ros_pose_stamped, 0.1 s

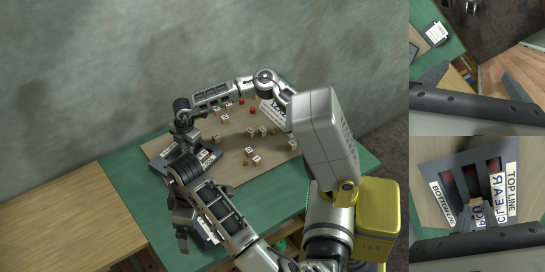R 546 -306 70, 0 0 -100, -90 45 0, 25. L 372 233 448, 0 0 -100, 0 100 0, 110. Base. Camera 160 836 1453, 18 -65 -74, -97 -23 -4
right_pose: {position: {x: 0.5463, y: -0.3059, z: 0.0700}, orientation: {x: 0.526, y: -0.850, z: 0.000, w: 0.000}}
right_gripper: {position: 0.0249}
left_pose: {position: {x: 0.3716, y: 0.2330, z: 0.4482}, orientation: {x: 0.000, y: -1.000, z: 0.001, w: 0.000}}
left_gripper: {position: 0.1100}
base: {forward: 0.0000, left: 0.0000, turn_left: 0.000}

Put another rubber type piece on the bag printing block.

right_pose: {position: {x: 0.5466, y: -0.3045, z: 0.0650}, orientation: {x: 0.526, y: -0.850, z: 0.000, w: -0.001}}
right_gripper: {position: 0.0000}
left_pose: {position: {x: 0.3716, y: 0.2330, z: 0.4483}, orientation: {x: 0.000, y: -1.000, z: 0.001, w: 0.000}}
base: {forward: -0.0003, left: 0.0000, turn_left: 0.000}
